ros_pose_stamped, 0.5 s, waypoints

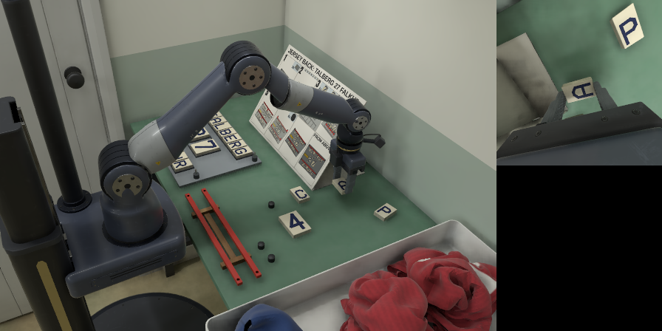R 635 -98 53, 0 1 -100, -9 -100 -1, 55. Base. Camera -82 -910 925, 36 70 -61, 89 -46 0
pose: {position: {x: 0.6352, y: -0.0977, z: 0.0534}, orientation: {x: -0.999, y: 0.045, z: 0.001, w: 0.003}}
gripper: {position: 0.0549}
base: {forward: 0.0000, left: 0.0000, turn_left: 0.000}

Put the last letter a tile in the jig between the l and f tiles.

pose: {position: {x: 0.5262, y: -0.0792, z: 0.0850}, orientation: {x: -0.987, y: 0.162, z: 0.000, w: 0.003}}
gripper: {position: 0.0450}
